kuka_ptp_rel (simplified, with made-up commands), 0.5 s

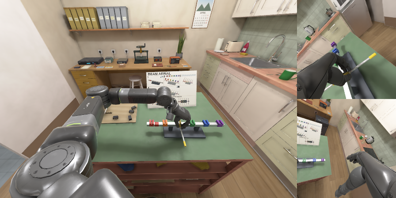R joints 130 28 -72 81 -92 109 -127, 444 -130 519, 0 0 -100, 100 0 0, 96, tips 15 -12 123, 21 106 124, 4 106 125, -13 107 122, -28 104 102. L joints 77 53 -80 111 79 -55 2, 456 137 96, 2 1 -100, -57 82 0, 6, tips 15 -36 124, 24 -56 125, 6 -58 125, -10 -43 56, -22 -42 51. Torso joints 312. Base. Head 38 36. Camera 74 55 557, 62 50 -61, 62 -79 -2

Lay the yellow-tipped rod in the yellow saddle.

L: PTP_REL {A1 0.01, A2 0.16, A3 0.02, A4 0.15, A5 0.05, A6 0.00, A7 -0.01}
L: GRIP(15.6)
L: SET_thumb({thumb_x 0.4, thumb_y 14.6, thumb_z 2.9})
L: SET_index({index_x 0.9, index_y -10.1, index_z 1.7})
L: SET_middle({middle_x 0.2, middle_y -9.7, middle_z 1.8})
